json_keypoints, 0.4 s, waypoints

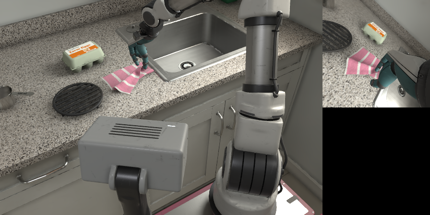R 852 -101 993, -14 -2 -99, 97 22 -14, 17, tips 15 25 124, 15 70 126, 6 43 73, -10 40 66. Camera -6 271 1625, 65 -34 -68, -49 -87 -4
{"arm": {"points": [869.1, -99.3, 1111.9, 834.3, -105.4, 995.8, 869.8, -97.3, 990.5], "thumb": [15.0, 24.5, 124.3], "index": [15.1, 69.5, 125.6], "middle": [6.1, 43.1, 73.2], "ring": [-10.1, 40.2, 66.0]}}

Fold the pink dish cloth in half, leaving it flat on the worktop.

{"arm": {"points": [817.4, -76.1, 1111.2, 799.0, -82.9, 991.3, 834.0, -70.1, 991.0], "thumb": [15.2, 24.6, 124.3], "index": [15.1, 69.9, 125.3], "middle": [6.0, 43.2, 73.6], "ring": [-10.0, 40.3, 65.8]}}
